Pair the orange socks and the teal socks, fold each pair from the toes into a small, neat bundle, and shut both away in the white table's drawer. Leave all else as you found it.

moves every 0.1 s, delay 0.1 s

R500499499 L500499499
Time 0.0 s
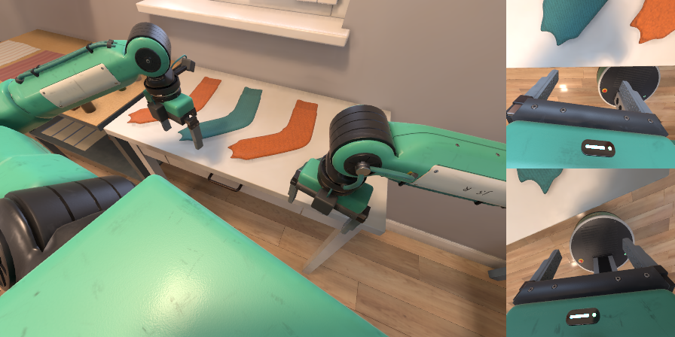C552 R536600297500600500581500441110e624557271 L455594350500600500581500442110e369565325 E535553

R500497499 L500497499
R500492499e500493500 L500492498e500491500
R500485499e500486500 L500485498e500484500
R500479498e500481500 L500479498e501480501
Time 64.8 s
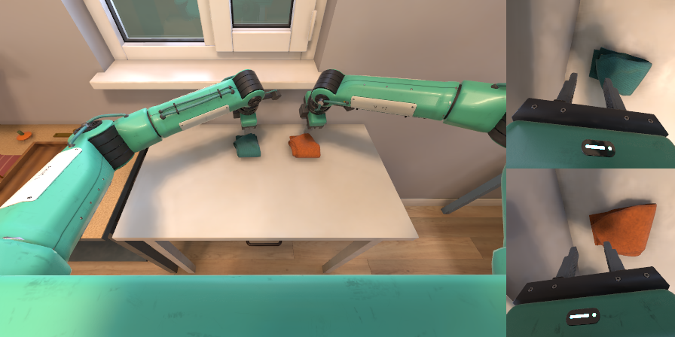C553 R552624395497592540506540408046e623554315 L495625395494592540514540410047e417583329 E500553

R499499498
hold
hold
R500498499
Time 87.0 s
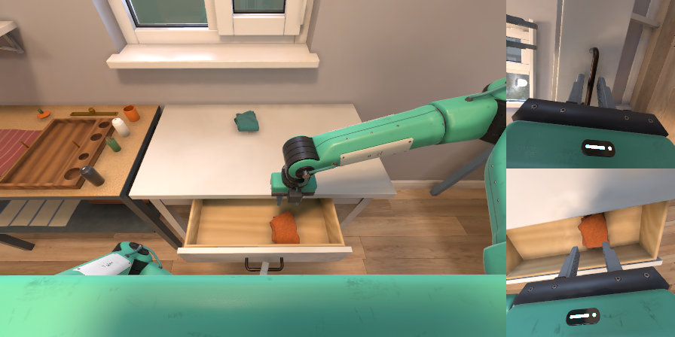C553 R527636324500600503600500500041e615553321 L510671286526517595498599483024e418642279 E500553

R482490548507498500510e484493509
R481493553508497501500e482494509
R480494554508497501509e479496510 Le500498500
R480494555508497501500
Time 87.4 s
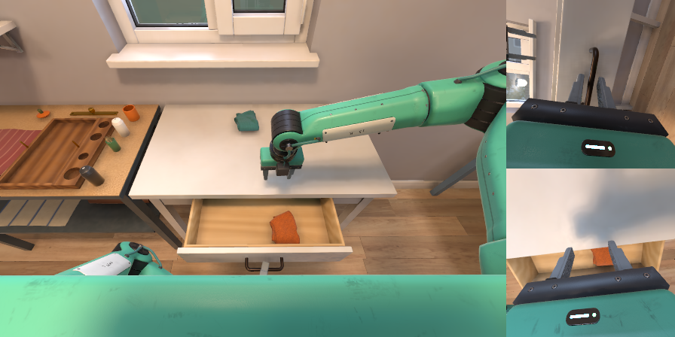C553 R520630345499599513600501504061e608548325 L510670285526517595498599483024e418642279 E500553

R480494556508497501510
R480496556508497501500
R480495556508497501510
R480495555508497501500
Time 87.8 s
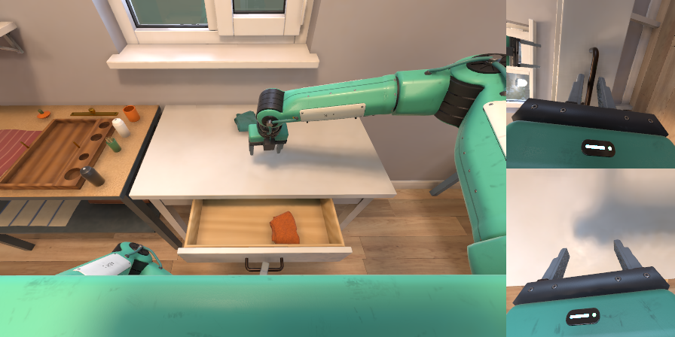C553 R512628370497597523600501508080e598549329 L510671285526517595498599483024e418643279 E500553

R480495555508497501510 L500499499
R480494556508497501500
R480494556509497501510
R480495557509497501500
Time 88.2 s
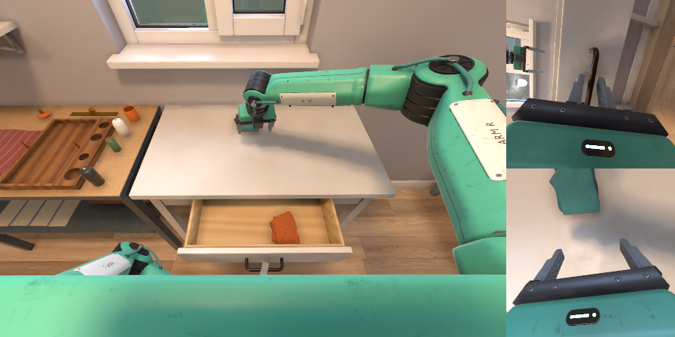C553 R504626395495594533599501513100e585552333 L510671285526517595498599483024e419643279 E500553

R482495552508498501500
R489496531
R496498509
R500499500
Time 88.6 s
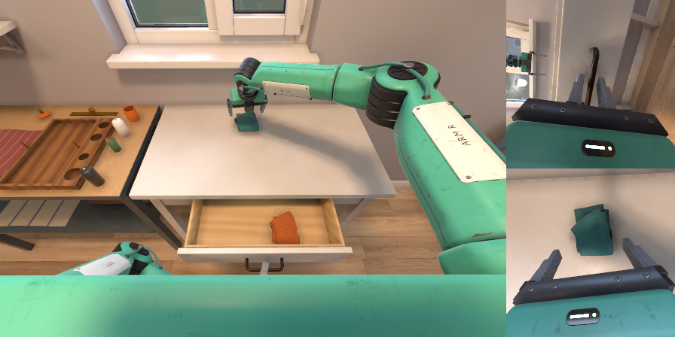C553 R497624415493591542599500515110e571555335 L511671285526517595498599483024e419643278 E500553

hold
R501503501501499500500
R502516511
R503529520502499500500
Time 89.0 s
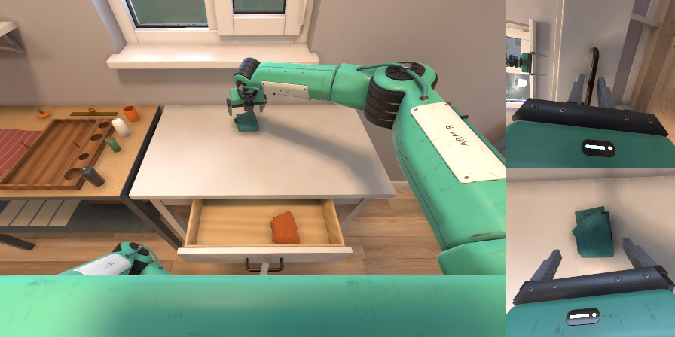C553 R497625416493590543599500516110e571556335 L511671285526517595498599483024e419643279 E500553

R501532516
R500528509
R499525505
R499524503
